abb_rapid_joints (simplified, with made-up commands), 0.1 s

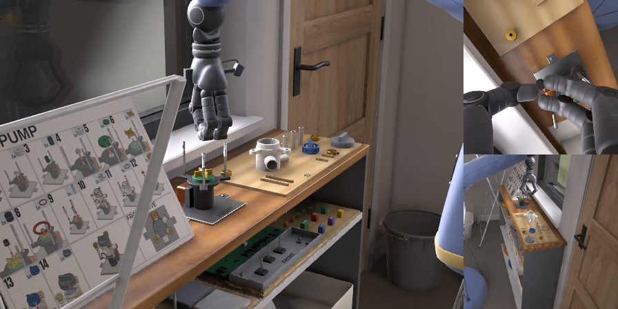R joints 118 7 -105 101 -74 25 34, 681 138 994, 0 -1 -100, -85 52 -1, 2, tips 0 -15 159, 15 13 161, -15 8 159. Torso joints 578. Camera -175 1274 1427, 54 -78 -32, -82 -57 0
MoveAbsJ [118.2,7.5,-105.4,100.7,-73.9,24.8,34.3], v10, fine, tool0;
g_MoveTo 2.3;
Set_thumb [0.0,-14.6,158.8];
Set_index [15.2,12.8,161.0];
Set_middle [-15.2,7.6,159.2];
Set_torso [578.1];

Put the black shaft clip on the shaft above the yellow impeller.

MoveAbsJ [117.4,6.1,-102.1,99.4,-76.8,25.1,57.8], v200, fine, tool0;
g_MoveTo 0.4;
Set_thumb [0.0,-11.8,157.3];
Set_index [15.2,8.0,159.0];
Set_middle [-15.2,8.3,159.3];
